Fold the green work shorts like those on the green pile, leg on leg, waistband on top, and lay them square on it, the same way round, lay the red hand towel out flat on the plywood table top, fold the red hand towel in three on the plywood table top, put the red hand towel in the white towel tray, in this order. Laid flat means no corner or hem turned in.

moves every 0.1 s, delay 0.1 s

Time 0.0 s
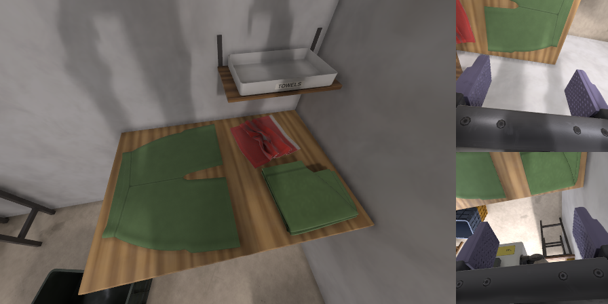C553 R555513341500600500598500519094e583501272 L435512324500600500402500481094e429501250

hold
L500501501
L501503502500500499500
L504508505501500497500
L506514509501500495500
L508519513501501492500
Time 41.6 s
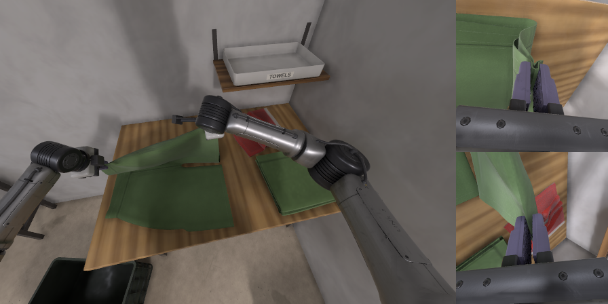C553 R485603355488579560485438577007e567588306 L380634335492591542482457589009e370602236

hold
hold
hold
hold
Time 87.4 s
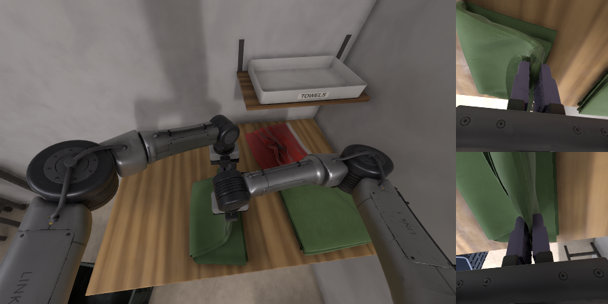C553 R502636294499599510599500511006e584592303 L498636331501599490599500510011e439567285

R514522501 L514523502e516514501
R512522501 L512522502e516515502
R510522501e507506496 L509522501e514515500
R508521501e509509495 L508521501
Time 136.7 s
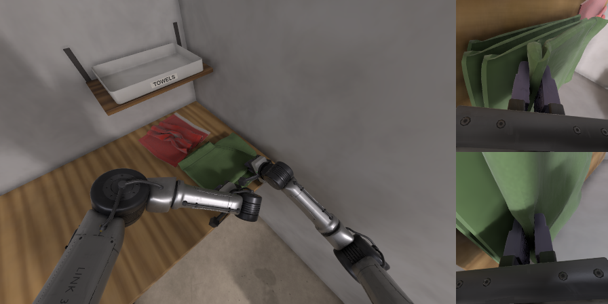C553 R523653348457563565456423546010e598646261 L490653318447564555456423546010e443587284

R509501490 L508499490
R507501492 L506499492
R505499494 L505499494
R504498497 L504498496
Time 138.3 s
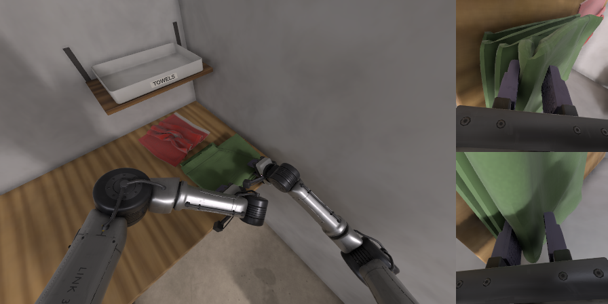C553 R525650345457564564455423546030e601644260 L493650315447565555455424546030e444587285

R502500498 L501500498
R504500496 L503500496
R506500493 L506500493
R508500490 L509500490
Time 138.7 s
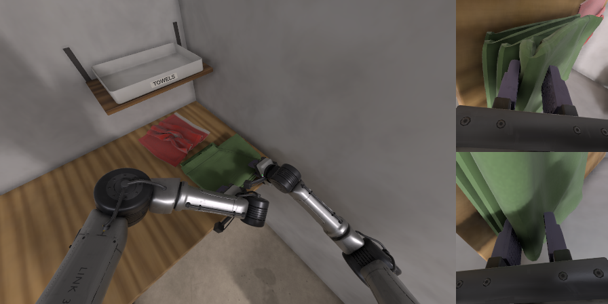C553 R527650343457564564455423546030e603644259 L494650314447564555455424546030e445587285

R511501488 L511500487e510500500
R512501487e511501486 L512500486e515493501
R512500487e511501486 L512500487e518489501
R511500487e513499488 L511501487e515494500
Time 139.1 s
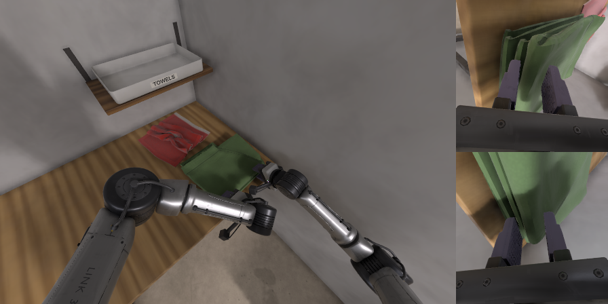C553 R532651337457564564455423546030e608645253 L500651307447564555455424546030e450585285

R510501488 L510500489
R509500490 L509500490
R506498491 L507498491
R504495491 L504495491
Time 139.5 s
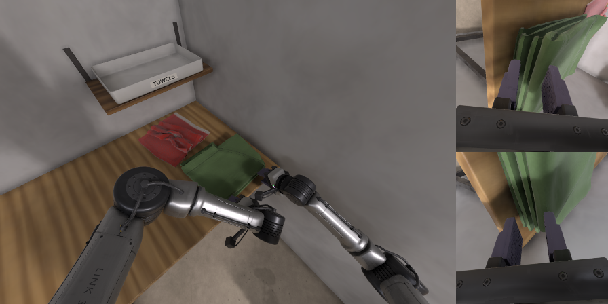C553 R536650333457564564455423546030e612643250 L503650303447564555455424546030e454585285

R502491491 L502491491e505489501
R501488491 L501488490e505479502
R499486491 L500485490e503479502
R498485491 L498485491e502482501
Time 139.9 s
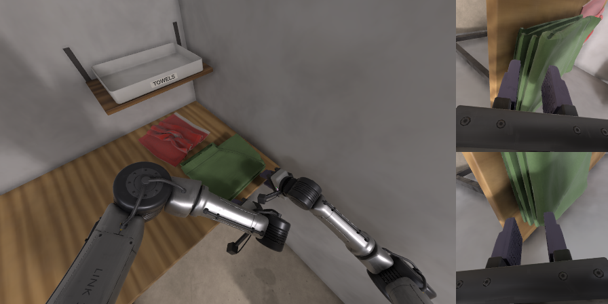C553 R536645329457564564455423546030e614642249 L504645299447565555455424546030e456578285

R499490494 L498490495e502489500
hold
hold
hold
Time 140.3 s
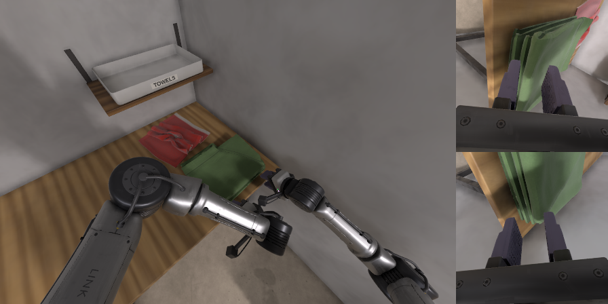C553 R536644327457564564455423546030e615642248 L503644298447564555455424546030e456577285

R497494498498500501503 L497493503497501497504
R495488496496499501505 L494487506493501493508
R493486496496499501500e496500512 L491485508492500491500e476481501
R493488496496499501507 L491487509492500491509
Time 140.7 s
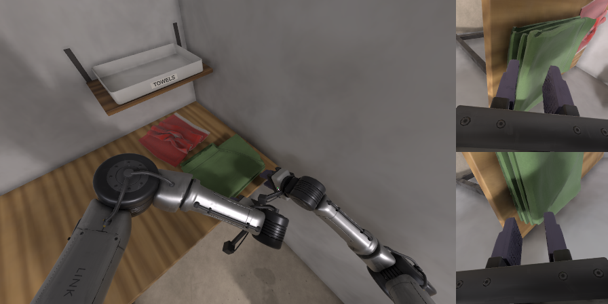C553 R534640326456566561456425549030e614641252 L501639300453573550449432552038e449572286

R494489495495499501500 L492488508493500492500
R494489494495499501503 L492491508493500492504
R494490495495499501500 L492494510492500491500
R493491495495499501500 L492496510492500491503
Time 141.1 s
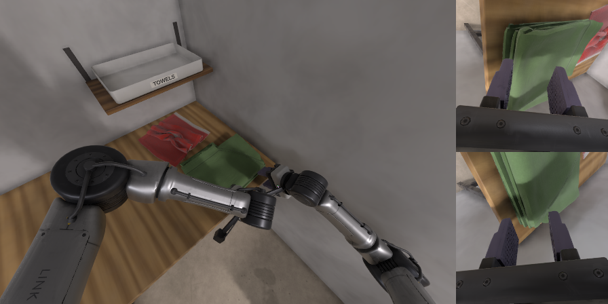C553 R532634324454569555456428554040e612640256 L498634303464584541441445559046e438568285

R493493496496500501500 L491499510491500491500
R494493496497502500504 L492501511490500491503
R494493496496503500500 L492501512490500491500
R493493496496503500500 L493501513490500491500
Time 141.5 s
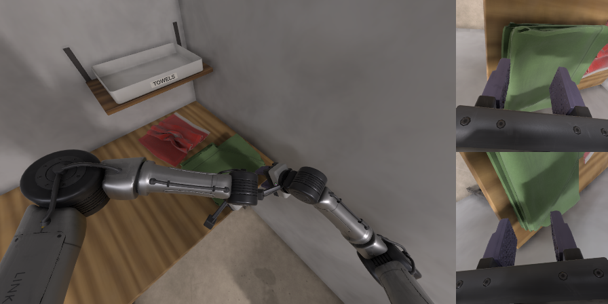C553 R529631322455573552458432560044e609640260 L494634309477594526434465567052e427571284

R493494496497502501500 L493501514490500491500
R493495496497502501504 L493501515490501491506
R493495496496503500500 L494501515490501491500
R492495497496503500500 L494501516490500491500
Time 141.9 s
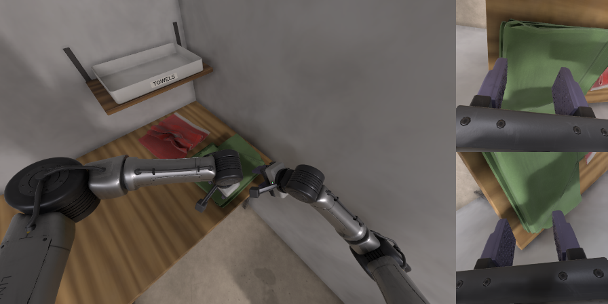C553 R526629320456575550461434564048e605640264 L491635315489599513432483571058e421575282

R492496497497503500500 L493500518490499491500
R492497497497502500500 L494500517490500492500
R495499498498501500500 L497501510494500495500
L499501503499500498503
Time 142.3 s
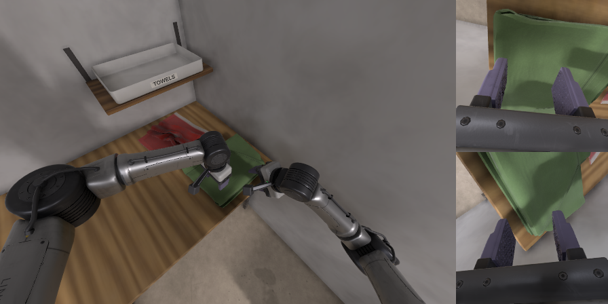C553 R523627319458577548463437568048e601640266 L489635321500600500430500572058e419578281

Le499496500
L500500499500500500500
L500499500
hold
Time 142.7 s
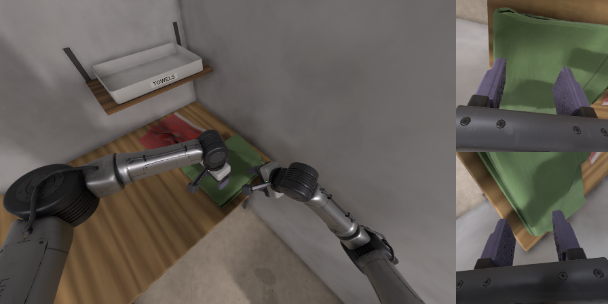C553 R523627319458577548463437568048e601640266 L489635321500600500430500572061e418577281

hold
hold
B503502500
B513508500
B526516500
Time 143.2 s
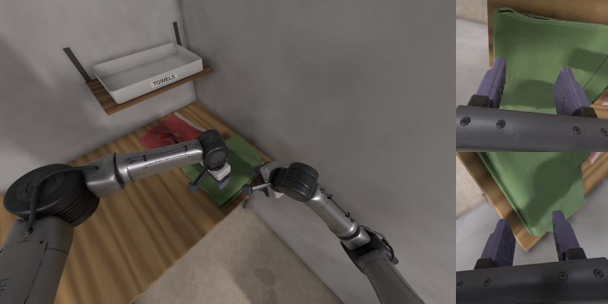C553 R523628319458577548463437568048e599640268 L489635321501600500430501572061e417577282

B538523500
B546527500
R498499502 B548528500
B545527500
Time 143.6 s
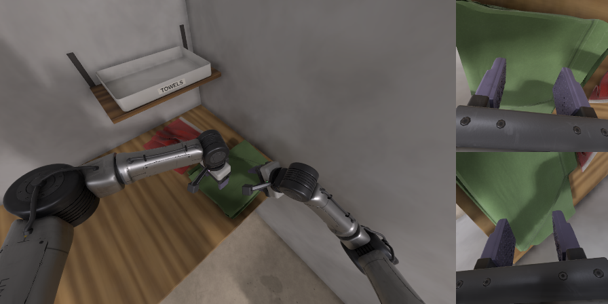C553 R523627319458577548463437568048e599640268 L489635321500600500430500572061e417577283

B538523500
B527516500
B512507500
hold
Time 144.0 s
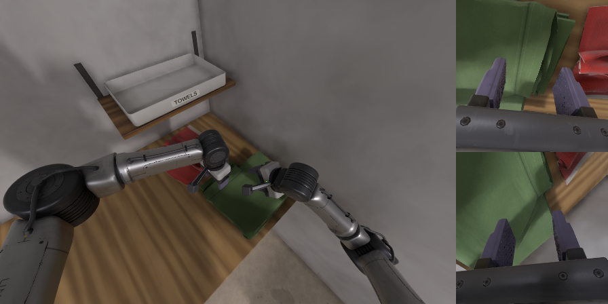C553 R522627319458576549463437568048e601640266 L489635321500600500430500572061e419577281

hold
hold
hold
hold
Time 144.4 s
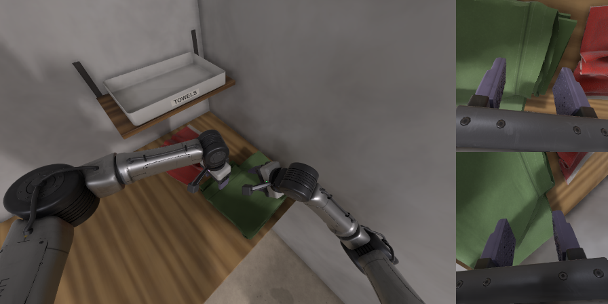C553 R523627319458577548463437568048e601640266 L489635321500600500430500572061e418577281

hold
hold
L501507503
L501513507
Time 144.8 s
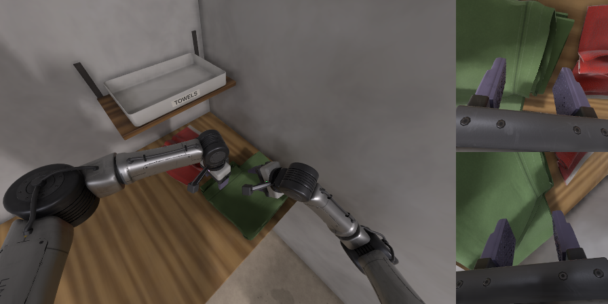C553 R523627319458577548463437568048e601640266 L489635321500600500430500572061e419578281

L502516508
L502516508
L502516508
L502514507
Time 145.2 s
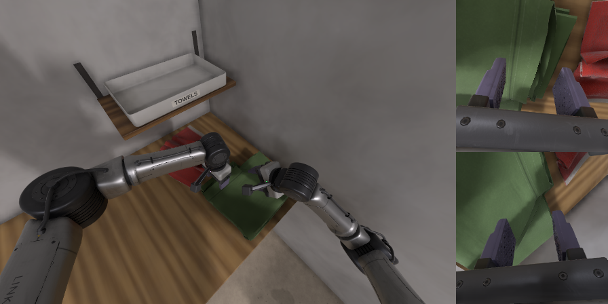C553 R523627319458577548463437568048e601640266 L490642325500600500430500572061e422582282

L501508504
hold
L500500500
hold
L500501501
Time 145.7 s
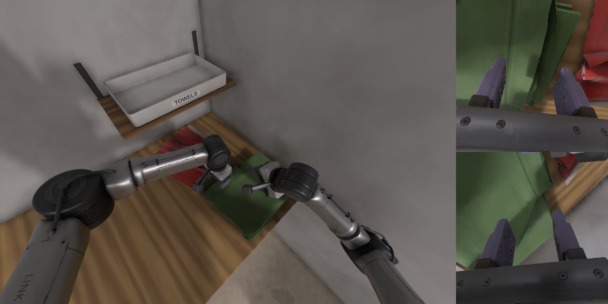C553 R523627319458577548463437568048e601640266 L490645326500600500430500572061e423584282

L500504501
L500508502
L500510502
L500511502500500500503
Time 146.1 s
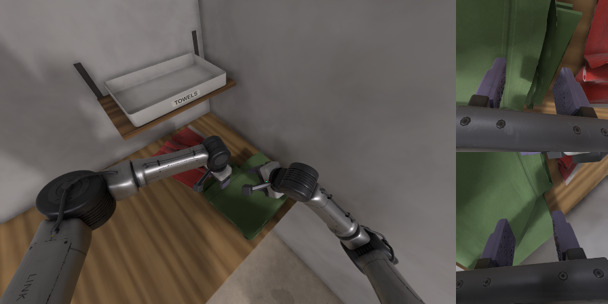C553 R523627319458577548463437568048e601640266 L490648327500600500430500572061e424585282

L500510502
L499510503
L499510503
L499510502
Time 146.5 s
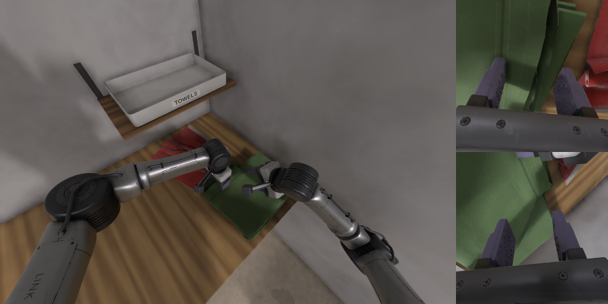C553 R523627319458577548463437568048e601640266 L490652328500600500430500572064e425588282

L500506501
hold
hold
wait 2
L499502500498500498500
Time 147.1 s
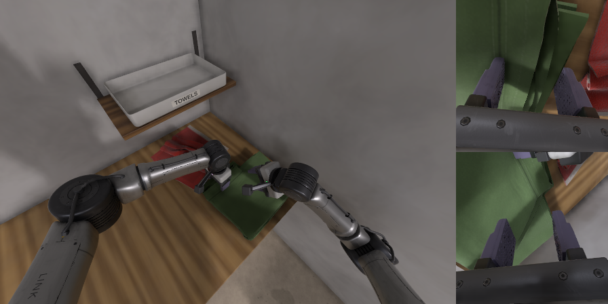C553 R523627319458577548463437568048e601640266 L490654328501600499431501572064e425589282

L499503500494500495500
L499503500493500494500
L499503500494500494500
L499503500496500497500
